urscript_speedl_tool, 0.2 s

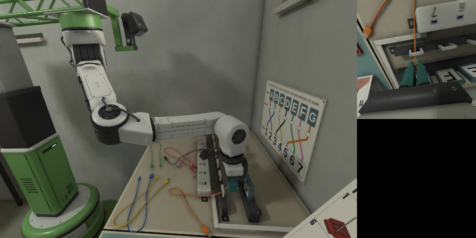R 160 437 451, 8 99 8, 7 -8 99, 10. Base. Camera 514, -2 36 93, 100 6 0

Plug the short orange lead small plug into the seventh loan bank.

speedl(in_tool([0.001, -0.010, -0.112, -0.02, 0.22, -1.29]), a=5)
rq_move(255)
set_base([0.000, 0.000, 0.00])
